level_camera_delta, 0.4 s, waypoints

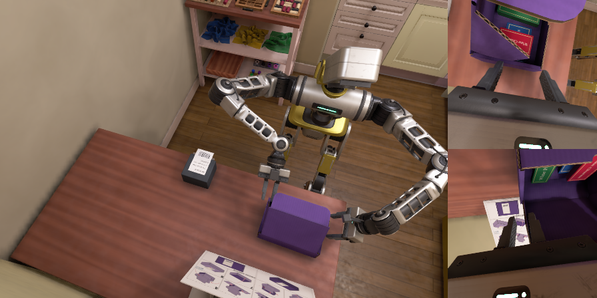R 139 1051 415, -21 60 -77, 97 8 -21, 24. L 371 1089 314, -51 84 19, 35 0 94, 70. Base. Camera 2059, -2 86 51, 100 3 0

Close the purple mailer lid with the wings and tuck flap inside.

R494524470499503499500 L500501499500500500500 B500500500
